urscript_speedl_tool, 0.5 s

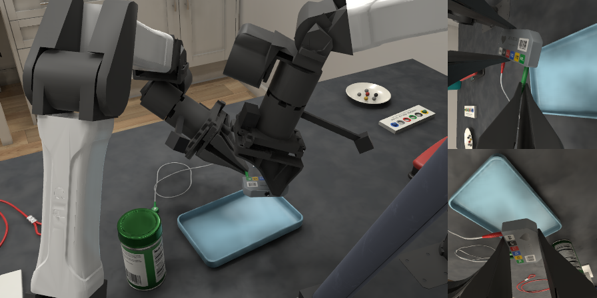R 85 448 538, -32 95 -4, 7 -2 -100, 34. L 32 452 579, 82 54 -21, -56 82 -7, 4. Camera 559, 0 58 81, 100 -1 0

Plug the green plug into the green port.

speedl(in_tool([0.000, -0.002, 0.000, 0.00, 0.00, -0.01]), a=5) # right
rq_move(152) # right
speedl(in_tool([0.004, -0.002, 0.000, 0.00, 0.01, -0.02]), a=5) # left
rq_move(255) # left
